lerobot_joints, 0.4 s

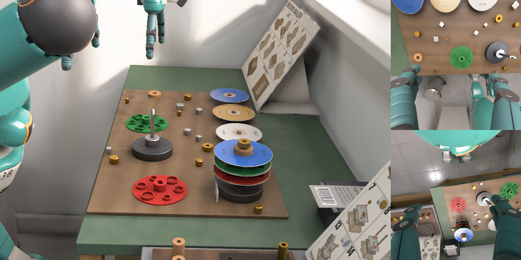R joints 145 47 -54 109 -50 108 -163, 303 -21 307, 0 0 -100, 0 100 0, 126, tips 0 -75 146, 12 74 147, -12 74 147. L joints 33 125 18 112 -52 94 -52, 388 343 223, 0 0 -100, 2 -100 0, 126, tips 0 75 145, 12 -74 147, -12 -74 147. Torso joints 352. Base. Camera 571 -882 567, -5 90 -43, 100 7 5
{"right_j1.pos": 144.5, "right_j2.pos": 46.9, "right_j3.pos": -53.7, "right_j4.pos": 109.0, "right_j5.pos": -50.2, "right_j6.pos": 108.5, "right_j7.pos": -162.7, "right_grip.pos": 100, "right_thumb_x.pos": 0.0, "right_thumb_y.pos": -74.9, "right_thumb_z.pos": 145.6, "right_index_x.pos": 11.5, "right_index_y.pos": 73.6, "right_index_z.pos": 146.7, "right_middle_x.pos": -11.5, "right_middle_y.pos": 73.6, "right_middle_z.pos": 146.7, "left_j1.pos": 33.2, "left_j2.pos": 124.9, "left_j3.pos": 17.6, "left_j4.pos": 111.9, "left_j5.pos": -52.3, "left_j6.pos": 94.4, "left_j7.pos": -51.8, "left_grip.pos": 100, "left_thumb_x.pos": 0.0, "left_thumb_y.pos": 75.2, "left_thumb_z.pos": 145.4, "left_index_x.pos": 11.5, "left_index_y.pos": -74.1, "left_index_z.pos": 146.5, "left_middle_x.pos": -11.5, "left_middle_y.pos": -74.1, "left_middle_z.pos": 146.5, "t1.pos": 352.4, "forward.pos": 0.0, "left.pos": 0.0, "turn_left.pos": 0.0}

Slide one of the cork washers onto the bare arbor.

{"right_j1.pos": 144.5, "right_j2.pos": 46.9, "right_j3.pos": -53.7, "right_j4.pos": 109.1, "right_j5.pos": -50.2, "right_j6.pos": 108.4, "right_j7.pos": -162.7, "right_grip.pos": 100, "right_thumb_x.pos": 0.0, "right_thumb_y.pos": -74.9, "right_thumb_z.pos": 145.6, "right_index_x.pos": 11.5, "right_index_y.pos": 73.6, "right_index_z.pos": 146.8, "right_middle_x.pos": -11.5, "right_middle_y.pos": 73.6, "right_middle_z.pos": 146.8, "left_j1.pos": 43.6, "left_j2.pos": 126.0, "left_j3.pos": 2.5, "left_j4.pos": 109.3, "left_j5.pos": -54.3, "left_j6.pos": 94.0, "left_j7.pos": -56.3, "left_grip.pos": 100, "left_thumb_x.pos": 0.0, "left_thumb_y.pos": 75.2, "left_thumb_z.pos": 145.4, "left_index_x.pos": 11.5, "left_index_y.pos": -74.1, "left_index_z.pos": 146.5, "left_middle_x.pos": -11.5, "left_middle_y.pos": -74.1, "left_middle_z.pos": 146.5, "t1.pos": 352.7, "forward.pos": -0.1, "left.pos": 0.1, "turn_left.pos": 0.0}
